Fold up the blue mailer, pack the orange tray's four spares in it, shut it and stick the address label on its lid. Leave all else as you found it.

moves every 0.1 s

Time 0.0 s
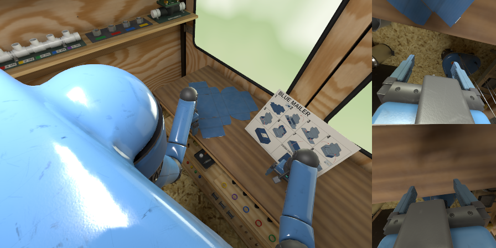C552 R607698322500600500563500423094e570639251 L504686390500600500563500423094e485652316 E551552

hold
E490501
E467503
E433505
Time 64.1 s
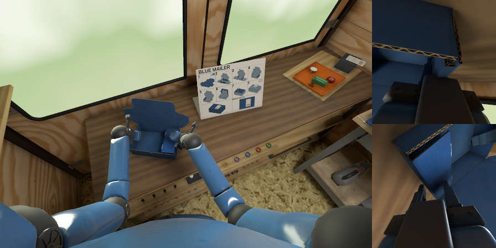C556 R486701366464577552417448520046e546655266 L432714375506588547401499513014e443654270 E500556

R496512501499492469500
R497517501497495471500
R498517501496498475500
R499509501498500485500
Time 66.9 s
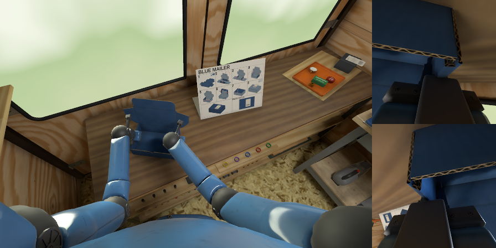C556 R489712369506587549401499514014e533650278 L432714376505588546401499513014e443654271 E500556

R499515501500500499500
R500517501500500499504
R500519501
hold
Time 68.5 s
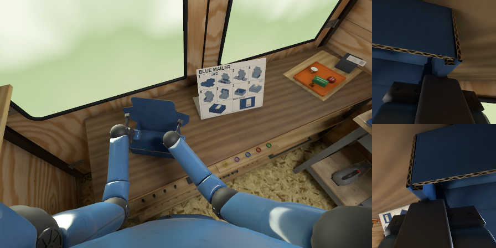C556 R490711367507588547401500514013e534649276 L433711375506588547401500513014e444654269 E500556

R510479493500502500500 L511478498501503500500
R519481488500505500500 L521481497500505500500
R527485483500507500500 L530486496500507500500
R534489479500509500500 L539490495500509500500
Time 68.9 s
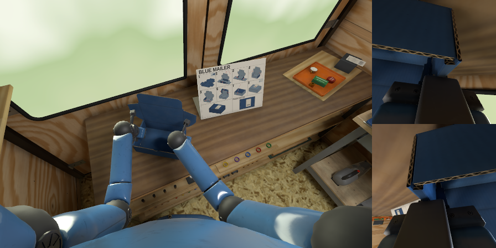C556 R500703362510588547402500522013e539652271 L443703374510588547402500521014e445654267 E500556

R539493475500510500500 L545492495500511500500
R540496474500511500500 L547496494500511499500
R540499474500511500500 L547499494500511499500
R540500473500511500500 L548500493500511499500
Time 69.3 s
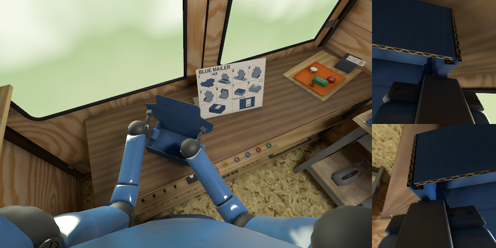C556 R517702350517588545407499537013e549656259 L464702372517588544407500537014e448655266 E500556

R539500473500511500500 L548500493500511500500
R538500474499511500500 L548500493500511500500
R538500475500511500500 L548500493500511499500
R533500477500510499500 L543500493500510499500
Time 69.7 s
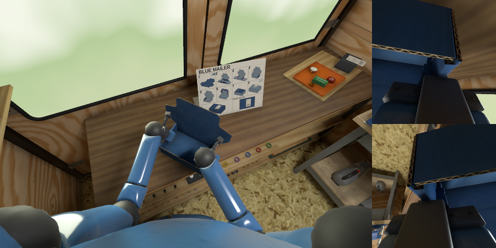C556 R534702339524588541414499552013e557656246 L485702369524588541414500552014e452654267 E500556

R527500481500508499500 L536500494500508499500
R519500487500506500500 L525500496500506499500
R512500492500504500500 L515500497500504500500
L507500498
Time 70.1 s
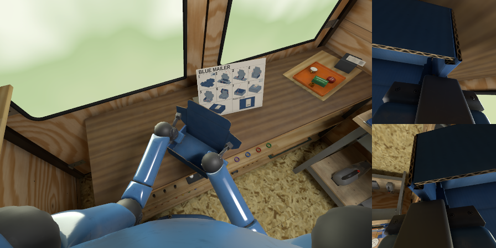C556 R541702334527588539418500558013e560656240 L494702367527588539418500558014e454654269 E500556

R502500499
hold
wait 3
B500498501
B499495503
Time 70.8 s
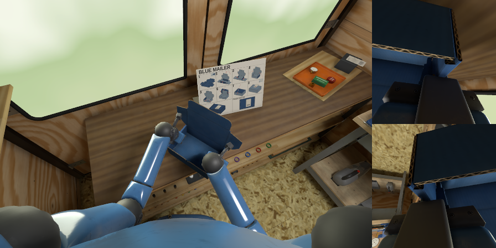C556 R542702334528588539419500558013e560656239 L495702367528588539418500558014e454654268 E500556

B499491506
B499487508
B499484510
B498481512
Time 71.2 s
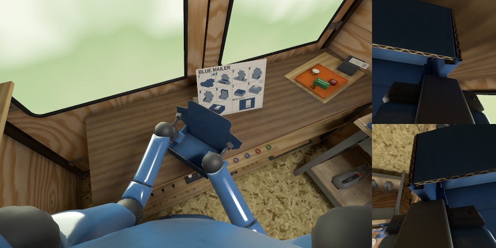C556 R541702334528588539419500558013e559656239 L495702367528588539418500558014e453654269 E500556

B498477514
R500500500 B498473517
B498470519
B497467520
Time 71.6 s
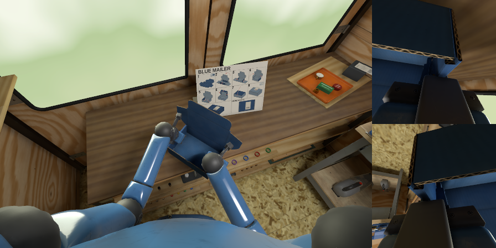C556 R542702334528588539419500558013e559656239 L495702367528588539418500558014e453654269 E500556

B497464522
B497461524
B497458526
B497456528
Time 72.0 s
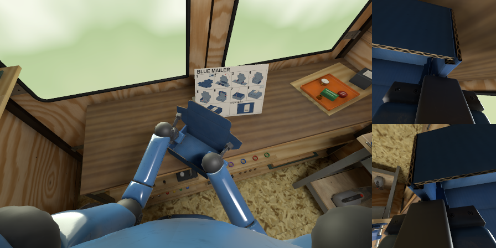C556 R542702334528588539419500558013e558656239 L495702367528588539418500558014e452654269 E500556

B497453529
B497451530
B497449532
B497447533
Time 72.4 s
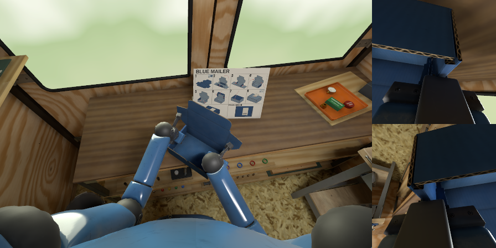C556 R541702334528588539419500558013e558656239 L495702367528588539418500558014e452654269 E500556

B496445533
B496444535
B496443536
B496441536
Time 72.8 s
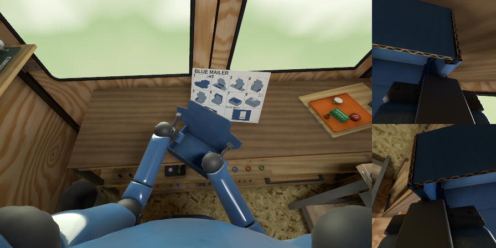C556 R542702334528588539419500558013e557656239 L495702367528588539418500558014e452654270 E500556

B496440537
B497441537
B497440537
B496439537
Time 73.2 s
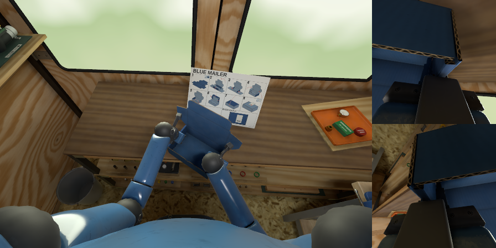C556 R541702334528588539419500558013e557656239 L495702367527588539418500558014e451654270 E500556

B496439538
B496440538
B496441537
B496442536
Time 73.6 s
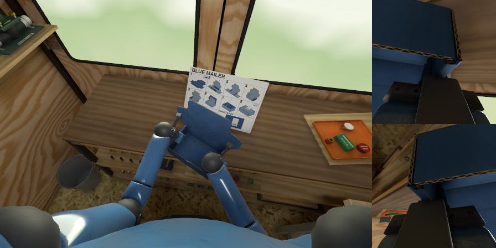C556 R541702334528588539419500558013e557656239 L494702367527588539418500558014e451654270 E500556

B497442536
B497443535
B496445534
B496446533
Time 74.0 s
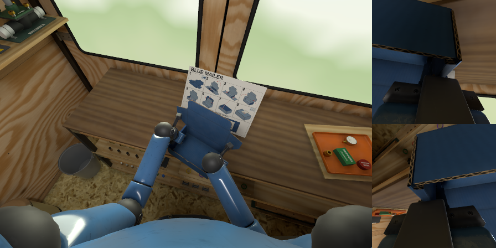C556 R541702334528588539419500558013e557656239 L494702367527588539418500558014e451654269 E500556

B496448532
L500499500 B497450531
B497453530
B497455528
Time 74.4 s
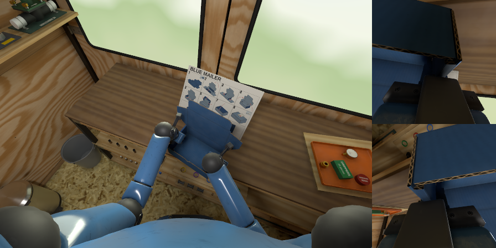C556 R541702334528588539419500558013e560656240 L495702368527588539419500558014e454654269 E500556

B497458526
B497460525
B497463523
B497465521
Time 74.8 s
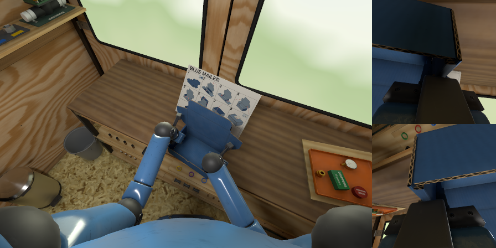C556 R541702334528588539419500558013e558656239 L495702367527588539419500558014e452654269 E500556

B498469519
B498472518
B498476515
B498479513
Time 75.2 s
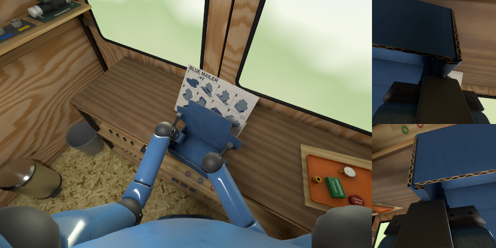C556 R541702334528588539419500558013e559656239 L494702367527588539419500558014e453654269 E500556

B498483511
B499486509
B499490506
B499493504
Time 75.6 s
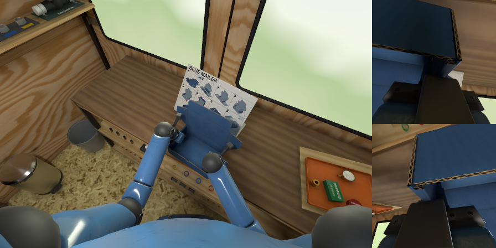C556 R541702334528588539419500558013e559656239 L494702367527588539419500558014e453654269 E500556

hold
hold
hold
hold
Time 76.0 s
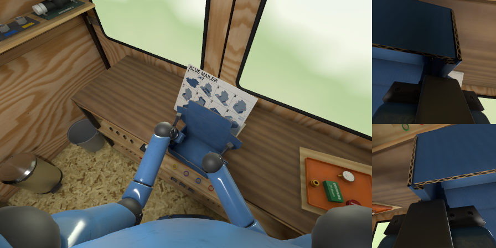C556 R541702334528588539419500558013e560656239 L495702367528588539419500558014e454654269 E500556

hold
hold
R504501509500500500500 L502501507500500500500
R506505518 L502504514
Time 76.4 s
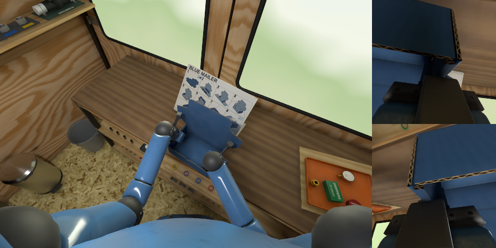C556 R542702337527588539418500557013e559656240 L495703370527588539418500557014e454654270 E500556

R504514524500500500500 L501513520500500500500
R502521524500500500500 L499521521500500500500
R501521518 L499521516
R500518511 L499517509
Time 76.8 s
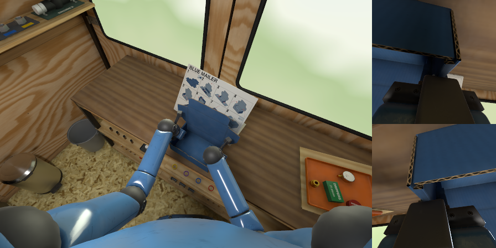C556 R543710344527588539417500556013e556656246 L495710377527588539417500556014e457651277 E500556

R500513504 L499513503
R501509500 L500510499
R501505500
hold
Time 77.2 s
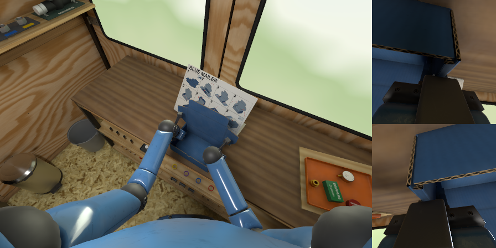C556 R543714346526588539417499556013e556657249 L495714379526589539417500556014e457650280 E500556

R501503500 L500503499501501499500
hold
hold
R500500500500500500500 L500500500500500500500
hold
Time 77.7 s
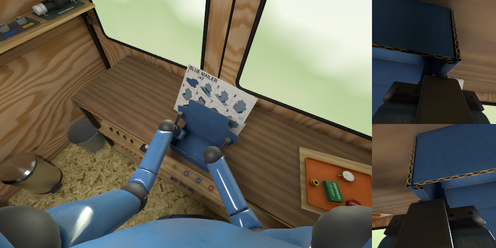C556 R543714346525589539417499556013e556657249 L495714378526589538417500556014e457650280 E500556

hold
hold
R500499500500500500540 L500499500501500500537
R500500500500500500540
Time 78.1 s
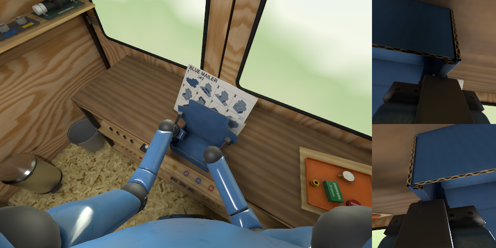C556 R543714346525589539417499556013e556657248 L495714378525589538417500556014e457650280 E500556

R500500500500500500540
R500500500500500500540
R500500500500500499540 L500501500
R500500500500500499539
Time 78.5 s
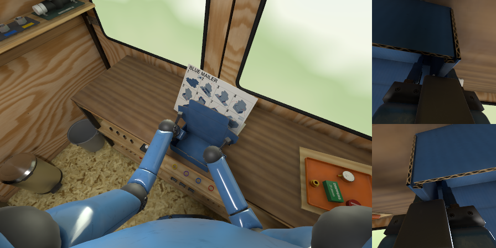C556 R543714346525589538417499556038e555657249 L495714378525589538417499556051e457650280 E500556

hold
hold
hold
R500500500501501499500 L500501500501500499500
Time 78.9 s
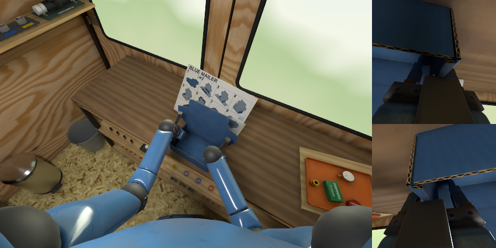C556 R543714346526589538417500556070e555657249 L495714378525589538417499556051e457650280 E500556

R501500500502501499500 L500501499502501498500
R501499500 L500499499
R500495499 L499495499
R497476496501500499500 L497476496501500499500
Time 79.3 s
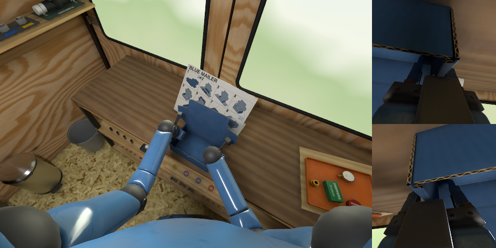C556 R543713346527588539418500557070e556657248 L495713378527588539418500557051e457651279 E500556

R495454490502501499500 L494453492502501499500
R508452480500510501500 L488452492501514503500
R526464470498521503500 L483462496499529508500
R541479466496529505500 L481476501497538512500
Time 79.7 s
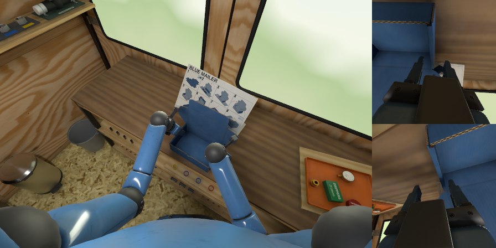C556 R547695338531588535427498569070e558656244 L490695375530589534432495573051e455651279 E500556

R549490465494534507500 L481487504497542514500
R553495466494537509500 L481492506497544514500
R555497468495539509500 L479492506496543514500
R557498479498539509500 L478492505497542514500
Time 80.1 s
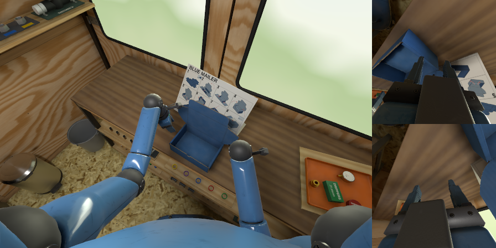C556 R569691323531595511473498596070e556656239 L481690377525596511491491599051e454645292 E500556

R559500493502540510500 L477491505499543513500
R559501501503540510500 L478492505501543512500
R560501503503540510500 L478493506504543512500
R561501504504540510500 L478493506508543510500
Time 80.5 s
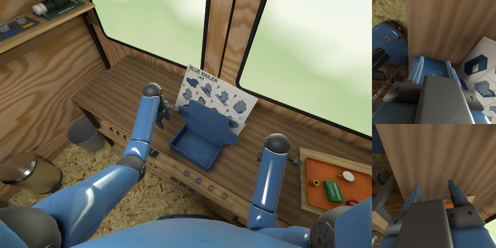C556 R595692322518598499532495594070e556656251 L471687379509600501554494584051e455640300 E500556

R560501504504540510500 L478492505510543508500
R560501503504540509500 L478492504512543506500
R560501503505539508500 L479492504513542505500
R561501501506536505500 L480493505513542505500
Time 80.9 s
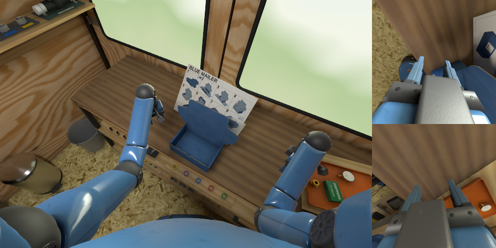C556 R621692324502600500580498559070e569654265 L462684381504599515594491532051e452643295 E500556

R562502498508533502500 L480493505513543505500
R563502496509532499500 L481493505513543504500
R563502495509531498500 L481493504513541504500
R563502495509531499500 L487495502509528503500
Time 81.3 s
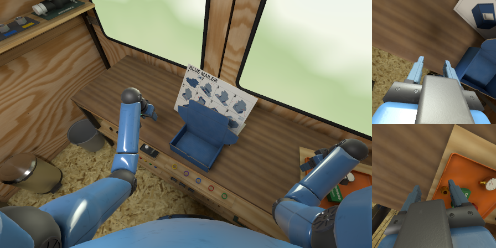C556 R648694323503599511599495515070e583650269 L453680383512595529595498468051e447647289 E500556

R564503494509531499500 L495498501504511501500
R565503494509531498500
R565503494509531498500
R562502494509530498500
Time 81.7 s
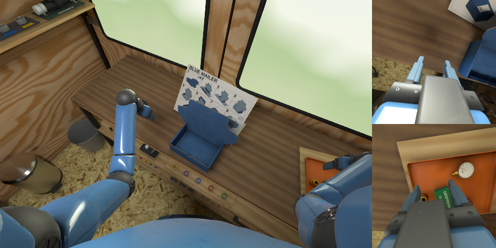C556 R672695321510597520596495473070e598643271 L452680384515594531591500458051e446647288 E500556

R558501494508529498500
R550501495507525499500
R540501496506520499500
R525500497504512499500
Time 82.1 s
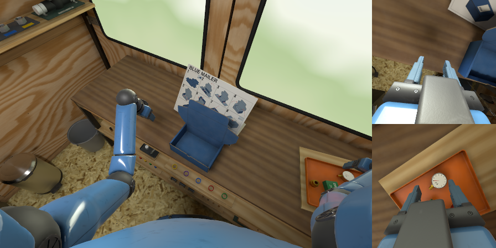C556 R697696319521594525576500435070e612633273 L452680384514594531591500459051e446647289 E500556

R510499498501505499500
hold
hold
hold
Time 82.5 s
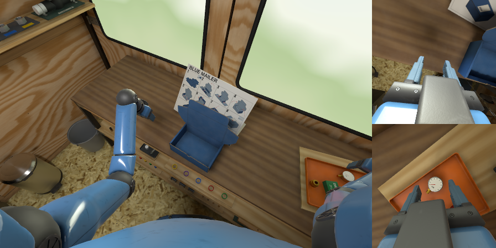C556 R700696318523594525573500432070e613632273 L452680384514594531591500459051e446647289 E500556

hold
L501499499
hold
R500499499
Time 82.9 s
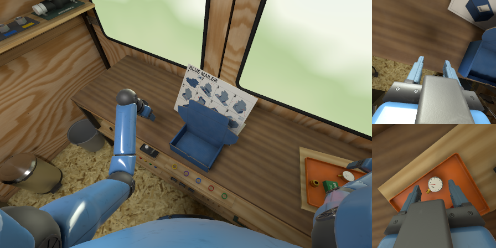C556 R700696318523594525573500432070e613632273 L452680384514594531591500459051e446647288 E500556

hold
hold
hold
R501520500500501500500
